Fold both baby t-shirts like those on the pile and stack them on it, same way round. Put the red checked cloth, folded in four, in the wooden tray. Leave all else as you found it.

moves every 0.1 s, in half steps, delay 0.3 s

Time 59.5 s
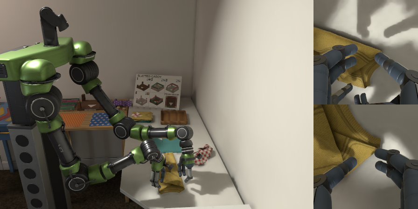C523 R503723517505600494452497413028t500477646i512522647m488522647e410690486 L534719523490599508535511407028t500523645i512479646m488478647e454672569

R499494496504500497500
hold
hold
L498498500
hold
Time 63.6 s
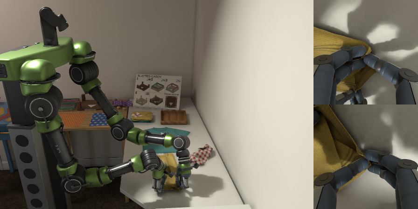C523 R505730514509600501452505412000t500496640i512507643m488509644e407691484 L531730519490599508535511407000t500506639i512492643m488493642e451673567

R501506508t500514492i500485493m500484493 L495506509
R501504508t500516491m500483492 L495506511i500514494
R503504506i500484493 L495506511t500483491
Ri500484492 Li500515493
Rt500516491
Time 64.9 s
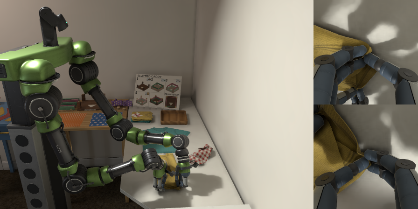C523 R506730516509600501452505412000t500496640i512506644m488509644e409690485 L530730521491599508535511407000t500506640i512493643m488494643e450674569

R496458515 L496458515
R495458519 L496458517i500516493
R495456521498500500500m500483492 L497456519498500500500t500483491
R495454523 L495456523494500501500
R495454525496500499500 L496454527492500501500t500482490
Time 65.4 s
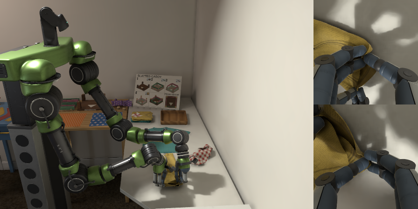C523 R505724518509600501452505412000t500496640i512506644m488509644e410690485 L529724523490599508535511407000t500506640i512492644m488494643e450675570

R494454529496500499500 L494454529492500501500i500516492
R493454533496500499500 L494452531492502501500
R493452535496500499500 L493454535490502501500
R493452539496500499500 L493454539490502499500
R492454542496500499500 L494456541490502499500
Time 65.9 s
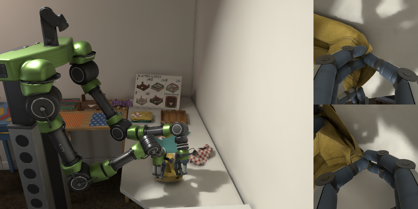C523 R505715523509600499452503412000t500496640i512506644m488509644e413690487 L529715527490599504535507407000t500506641i512493644m488494644e449676572

R492456546496500499500 L492456544490500501500
R491458548496500499500t500517491 L492460546488500502500
R491462550496500499500 L491462550488500502500
R491464552494500499500m500482492 L491464554488502500500
R490468556493500497500t500517490i500484492 L490468554488502500500
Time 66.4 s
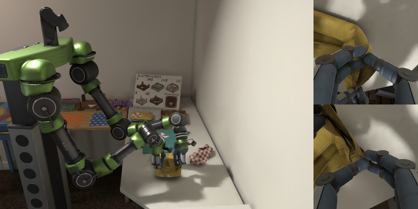C523 R504706531510599496452501412000t500496640i512506644m488509644e416688491 L528706535490599497534501406000t500506641i512493644m488494644e449677577

R490472558 L490472556490502501500
R488476558495500497500i500483492 L490476558490502501500
R488480558496500499500m500481491 L490480560490502501500
R488484560496500499500t500518490i500483491 L490486560488502502500
R489490562496500499500 L490490560488500500500
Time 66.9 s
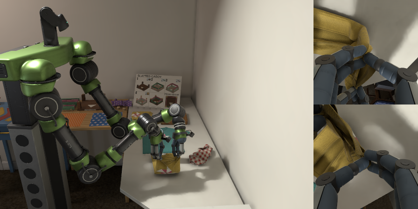C523 R502699541512599492452498412000t500496641i512506644m488509645e420686496 L526699545490599489534493406000t500506641i512493644m488494644e448679582

R488496558496500499500 L490494558488500500500
R492496542 L492496542
R495498523498500498500t500518489
hold
R498498500
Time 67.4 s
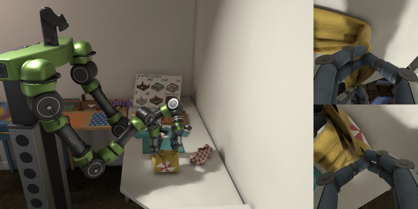C523 R500696554513599489452496412000t500496641i512506645m488509645e423684503 L525697557489598481533486407000t500506641i512493644m488494644e446680589

L498500498
hold
hold
hold
hold
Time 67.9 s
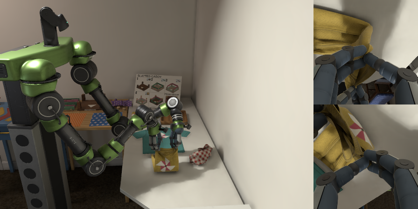C523 R500696557513598488452495412000t500496641i512506645m488509645e423684504 L524697560489597479533484407000t500506641i512493644m488494644e446680590

L497498496
hold
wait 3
R494500515498500498500 L494498517496502501500
R492500531 L493500535490502499500
R489504548495500497500 L491504550488502500500
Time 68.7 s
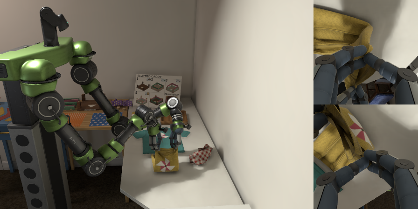C523 R500696557513598488452495412000t500496641i512506645m488509645e423684504 L524697560489597479533484407000t500506641i512493644m488494644e445680590

R488510554495500497500 L490510554488502500500
R488516554493500497500 L491516554488502500500
R489522552 L491520552488502502500
R491524550496498499500 L491524548488502502500
R490528546496500499500 L490528546490500501500
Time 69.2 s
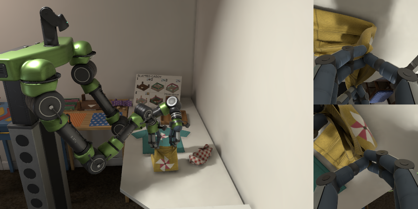C523 R498697564515598485452494413000t500496641i512506645m488509645e423683507 L523698567489596473532478408000t500506641i512493644m488494644e444681593

R490530544496500499500 L492530544490500499500
R492532542496500499500 L492532542490500499500
R491534538 L493532537490502499500
R493534533495500497500 L493534533490502501500
R492536531 L494536531492502501500
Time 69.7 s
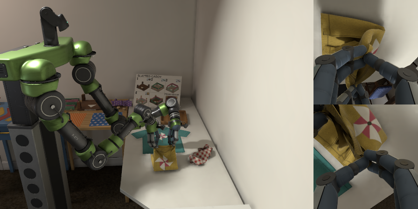C523 R497703574515597481452491413000t500496641i512506645m488509645e423681512 L522703577488593466531471410000t500506641i512493644m488494644e442682598

R494536527495500497500 L494536527492500499500
R493536525 L495536525492500499500m500516493
R493534521498500498500 L495534521492500499500
R495534519498500498500 L495534519492502501500
R496532517498500498500 L494532517492500501500i500517492
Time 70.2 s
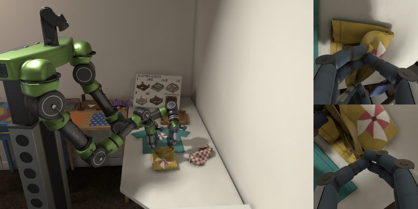C523 R496710581517596478452489413000t500496641i512506645m488509645e423680516 L521711584488591460531465412000t500506641i512493644m488494644e440683601

R496530515498500498500 L496530515494500501500
R496530513498500498500 L497528510494500499500
R495526509 L497526508494502499500
R497524507498500498500 L497524507m500516492
R496516503 L497516505
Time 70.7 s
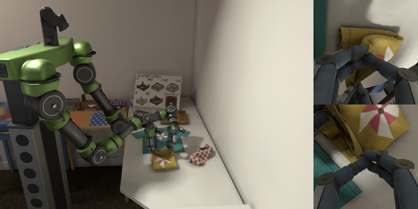C523 R495717585518596476452488413000t500496641i512506645m488509645e422679518 L520718588487588455531460414000t500506641i512493644m488494644e439683603

L496508503498500500500
L498500500
R498500498
hold
hold
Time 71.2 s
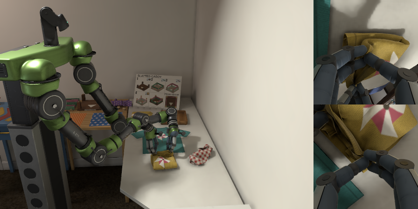C523 R495721586518595475452487414000t500496641i512505645m488509645e422679519 L520721589487587452530457415000t500506641i512493644m488494644e440682604

hold
hold
hold
hold
hold
L500498498
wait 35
R499500504 L496500503
R497504510 L497502508
R496506515 L496504513
R496506515 L496506515
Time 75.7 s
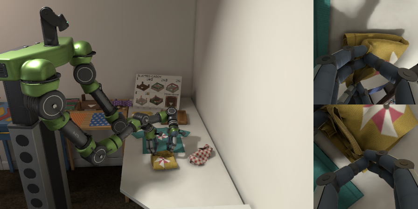C523 R495721586518595475452487413000t500496641i512505645m488509645e422679518 L520721589487587452530457415000t500506641i512493644m488494644e440682604

R496506515 L496506515502498500500
R496506515t500516491i500485492m500482492 L496506515t500483491i500515493m500514493
R498502512506498499500t500511495i500490495m500487494 L496502513508500499500t500486493i500513494m500512494
R501498510510498501500t500508496i500492496m500489495 L495500511512500500500t500487494i500511495m500510495
R501494506514496500500t500504499i500496498m500492497 L495498509516500502500t500492497i500508497m500507497
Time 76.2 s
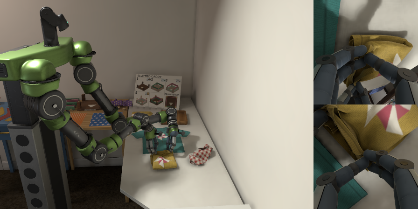C523 R495723589518595475452486414000t500496641i512505645m488509645e422678520 L520723592487587452530457415000t500506641i512493644m488494644e440682605

R503492506514496500500t500495502i500504501m500500499 L493498509516500502500t500502501i500499500m500498500
R503492506516496498500t500489504i500509502m500505501 L493498509516500502500t500509504i500493502m500492502
R503494506516498500500t500488504i500510502m500506501 L493496509516500502500t500512504i500491502m500490502
R501496504516498500500t500488503i500510502m500509502 L493496509517500504500t500512503i500490501m500490502
R501494506516498500500t500494501i500505501m500505501 L493496509518500501500t500506501i500494500
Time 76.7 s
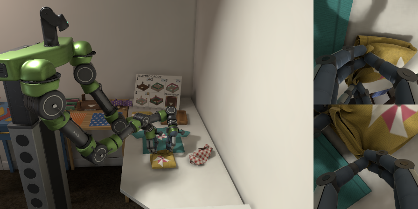C523 R495723591519597482453493412000t500494642i512506645m488509645e422678519 L519723595487591460531465411000t500507642i512492645m488493645e439682605

R501494506516496500500t500496500i500504500m500505500 L495498509518500501500t500503500i500497500
R501496510514496498500t500497500i500504500m500503500 L495498509520500501500t500502500i500498500m500497500
R499498510514494498500t500497500m500503500 L495496509520500501500m500498500
R498498512514494498500t500497500i500504500m500503500 L495496509520500501500t500502500i500498500m500498500
R497498510516494500500t500497500m500503500 L495496509520500499500
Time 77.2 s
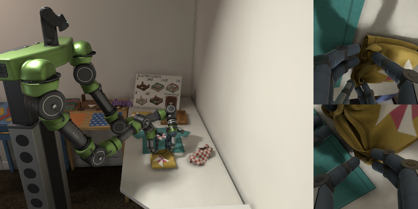C523 R496722593519598493455503411019t500481646i512517647m488517647e421680516 L518723597486595471531476408020t500519645i512482646m488482647e439683604

R497496510516494500500t500497500i500503500m500503500 L495498509520502499500t500502500i500498500m500498500
R499498510516494500500 L495496509520502499500
R500498512514494498500m500502500 L495496509520500501500
R498500514510496499500 L496498513514500500500
R495500519 L495500519
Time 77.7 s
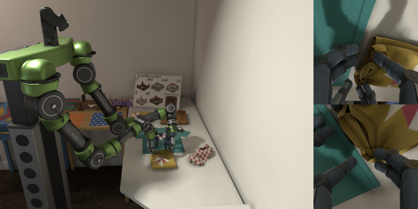C523 R496722596520598504459512410027t500477646i512522647m488522647e420681514 L518723599485598484531490405025t500522645i512480646m488480647e438683602

R493500521 L493500523
R493500523 L493500525502500500500
R495500523 L495500525
R495498521 L495498523i500499500
R494492513 L498492516
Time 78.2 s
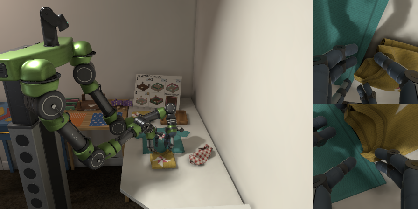C523 R496722600520597510461517410029t500476646i512522647m488523647e420681514 L517723603485599492531497405026t500522646i512479647m488479647e438684602

R490484503 L502484512499500496500m500499500
R487476494 L505476507501500494500
R482468490 L507470505501500494500t500501500i500499500
R482464488 L507464505501500494500
R480462487 L509462505501500494500i500499500m500499500
